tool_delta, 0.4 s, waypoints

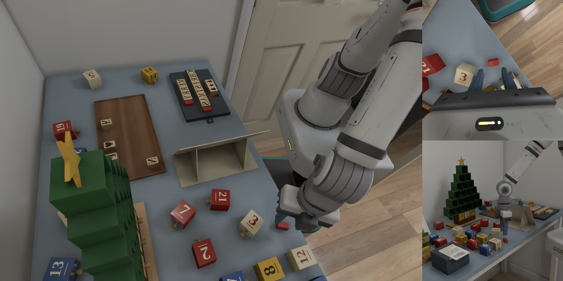R 247 536 184, 0 100 0, 96 0 -27, 40. Base. Camera 601, 9 79 60, 99 -11 0

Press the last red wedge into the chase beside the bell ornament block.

R504504512500500489500 B501500500
